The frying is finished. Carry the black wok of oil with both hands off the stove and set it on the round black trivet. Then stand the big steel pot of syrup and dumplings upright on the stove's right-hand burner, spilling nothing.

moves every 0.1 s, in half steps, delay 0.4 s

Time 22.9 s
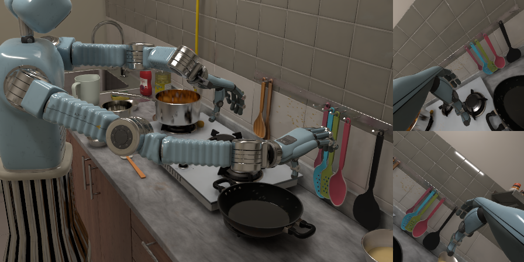C523 R576630509542586528571450549095t516534626i525645627m506645627r489645622l472648606e462611499 L526624574500600500424500435096t516467627i525355627m507355627r489354623l472352607e456591613

R499480501e504454504 L500482500e500492494
L499492501e500504494
L499498501e500508497
hold
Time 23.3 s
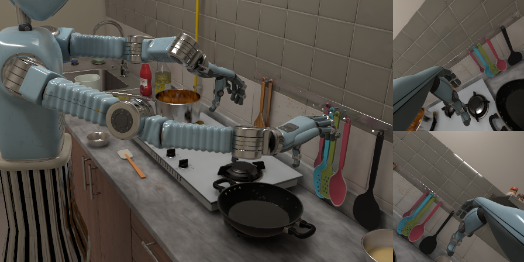C523 R576622509542586528571450549095t516534626i525645627m506645627r489645622l472648606e463600500 L526616574500600500424500435096t516467627i525355627m507355627r489354623l472352607e456586612

hold
hold
hold
Lt509494501i500494499m500498501
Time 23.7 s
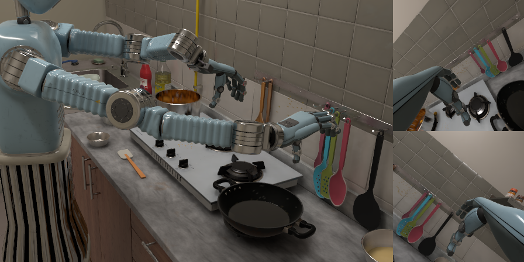C523 R576620509541587528572450549095t516534626i525645627m506645627r489645622l472648606e463595501 L526614574500600500424500435096t516467627i525355627m507355627r489354623l472352607e455585611

R500498500 Lt538472498i501480494m500488500r499493499l500499499
Lt558444479i503459480m499457493r497473494l496492494
Lt548424454i504453466m498444481r495461487l490482484
Lt508423439i503465468m498453475r493456475l487479479
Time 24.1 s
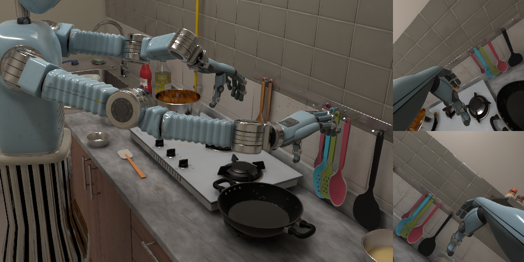C523 R576620509542586528571450549095t516534626i525645627m506645627r489645622l472648606e463595501 L526614574500600500424500435096t516467627i525355627m507355627r489354623l472352607e455585611

Lt483447454i501486484m499472475r495470475l488482478
Lt483477479i500495493m500486483l493491487
Lt488492495i500503504m500495493r499496494
Lt497499500i498525521m500514514r500506506l500501501
